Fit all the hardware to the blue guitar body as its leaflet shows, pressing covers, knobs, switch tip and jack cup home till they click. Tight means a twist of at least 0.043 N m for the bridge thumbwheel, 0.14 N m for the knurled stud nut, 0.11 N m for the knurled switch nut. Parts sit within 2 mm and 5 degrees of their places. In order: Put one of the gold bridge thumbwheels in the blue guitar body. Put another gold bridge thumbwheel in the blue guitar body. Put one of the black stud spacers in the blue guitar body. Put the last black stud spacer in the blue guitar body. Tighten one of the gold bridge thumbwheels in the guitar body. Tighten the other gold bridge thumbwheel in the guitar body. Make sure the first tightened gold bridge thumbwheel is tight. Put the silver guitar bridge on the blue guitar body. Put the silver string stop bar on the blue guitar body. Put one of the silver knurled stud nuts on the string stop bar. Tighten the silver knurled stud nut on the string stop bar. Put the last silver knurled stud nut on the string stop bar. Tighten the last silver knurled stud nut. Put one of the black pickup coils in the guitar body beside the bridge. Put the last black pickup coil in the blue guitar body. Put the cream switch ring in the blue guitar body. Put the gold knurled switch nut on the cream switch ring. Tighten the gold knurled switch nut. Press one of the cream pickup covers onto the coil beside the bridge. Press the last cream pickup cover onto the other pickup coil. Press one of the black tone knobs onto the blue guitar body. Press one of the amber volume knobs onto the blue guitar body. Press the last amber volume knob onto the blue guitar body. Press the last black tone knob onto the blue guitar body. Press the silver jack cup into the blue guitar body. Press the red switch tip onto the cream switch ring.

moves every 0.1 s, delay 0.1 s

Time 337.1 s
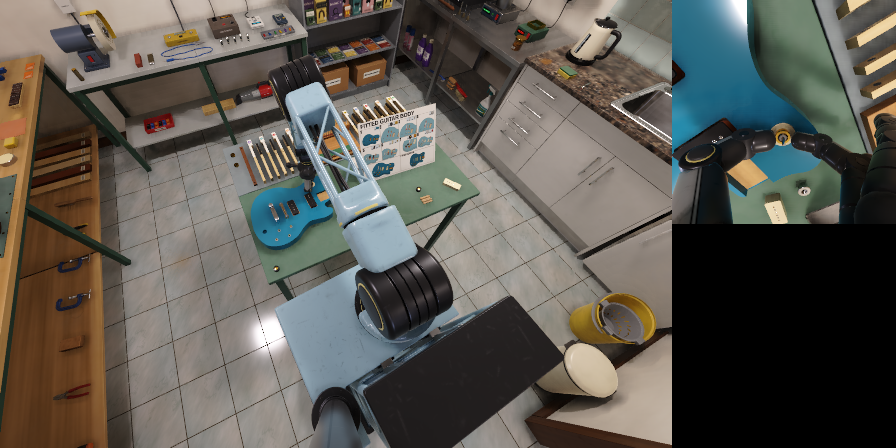C560 R470764461501600508506491599013t500480658i530621660m500517661r470620661e482594399

R500500500t500500499m500499499
Rt500501498i500497502m500496498r500498501
Ri500493506r500494505
Rt500502499i500493506r500493505
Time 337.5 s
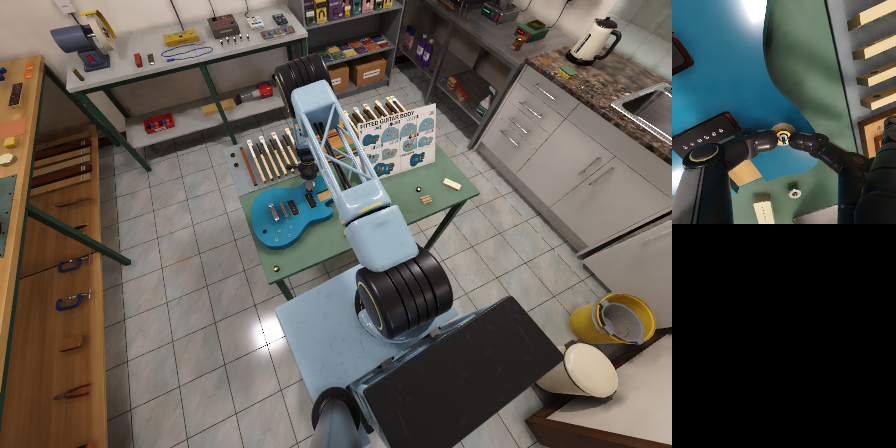C560 R470764461500600509502492600011t500480658i530623658m500515660r470623658e483594399

R500500500499500500500t500504498m500494497r500495504
R500500500497500500500i500494504r500495504
R501501500497500500500i500495504
R501501500498500500500i500495504m500493497r500495504
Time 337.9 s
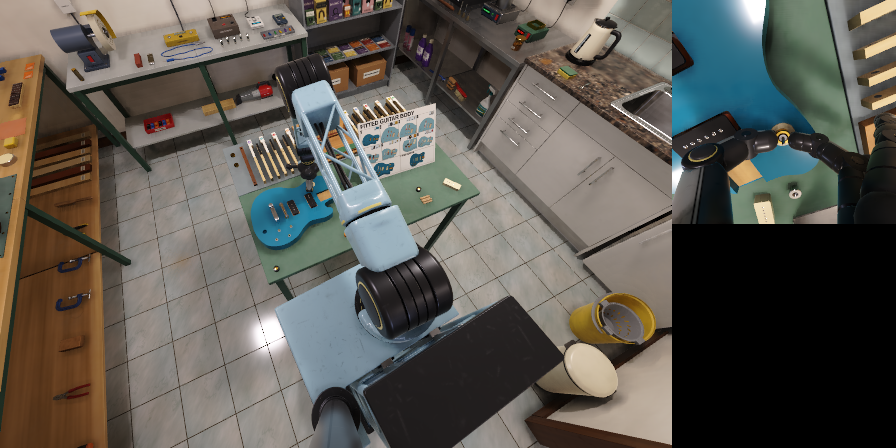C560 R470764461500600506502494600011t500480658i530615664m500515660r470616664e484595400

Rt500505497i500495503m500492496r500494504
Ri500496503r500494504
Rt500506497i500496502m500491495r500494504
Ri500494503m500490495r500494504
